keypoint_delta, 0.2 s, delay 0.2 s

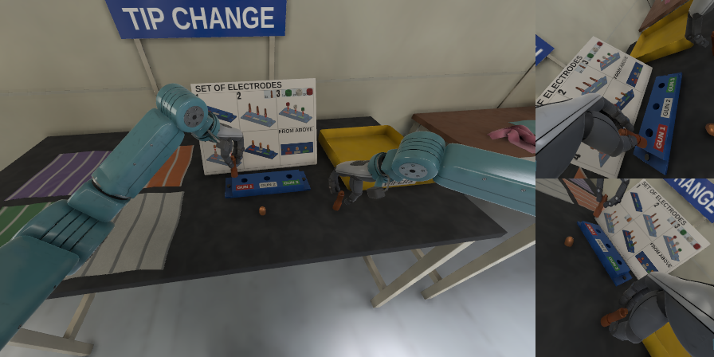R 207 402 364, 0 100 0, -48 0 88, 33, tips 15 23 124, 21 71 125, 4 71 125. L -99 340 436, -3 100 3, -47 1 -88, 7, tips 16 -36 124, 22 -57 125, 4 -57 125. Base. Head -3 43. Camera 465, 0 68 73, 100 0 0

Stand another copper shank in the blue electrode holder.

R500505500498500505502499497t500500500i500500500m500500500 L523523519504501506498501495t501483494i499509496m501507497
